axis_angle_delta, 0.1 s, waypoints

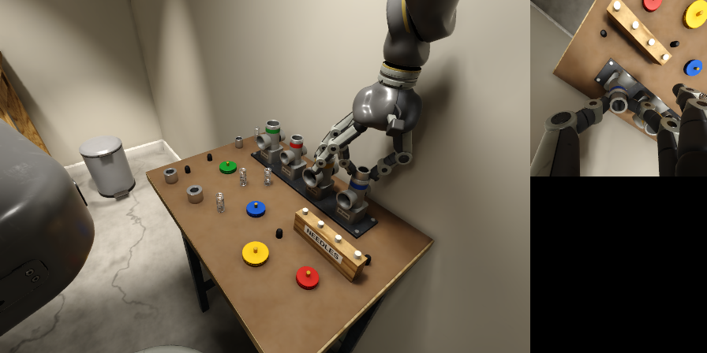R 603 -195 145, -1 3 -100, -34 94 4, 25, tips 0 -25 176, 30 95 177, 0 23 177, -30 95 177. Camera 118 -279 458, 65 45 -61, 58 -81 3

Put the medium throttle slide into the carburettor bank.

position: 0.0 0.0 0.1; gripper: 1.1; thumb: 0.0 0.4 -0.1; index: 0.0 0.0 0.0; middle: 0.0 -0.6 -0.1; ring: 0.0 0.0 0.0
